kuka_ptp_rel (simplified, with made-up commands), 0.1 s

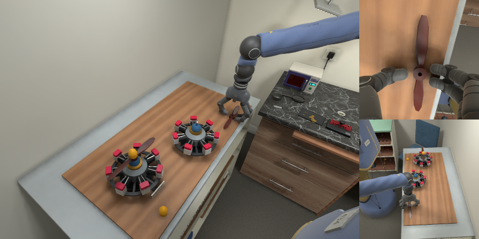R joints 120 63 -131 117 -72 5 -58, 631 -460 18, 0 0 -100, -95 -31 0, 43, tips 0 -34 159, 15 31 160, -15 32 160. Torso joints 637. Base. Camera 249 267 672, 54 -51 -66, -66 -75 4

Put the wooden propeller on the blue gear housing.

PTP_REL {A1 -0.03, A2 0.04, A3 -0.07, A4 -0.01, A5 0.06, A6 -0.06, A7 -0.06}
GRIP(38.9)
SET_thumb({thumb_x 0.0, thumb_y 1.2, thumb_z -0.1})
SET_index({index_x 0.0, index_y -5.1, index_z 0.1})
SET_middle({middle_x 0.0, middle_y -5.1, middle_z 0.1})
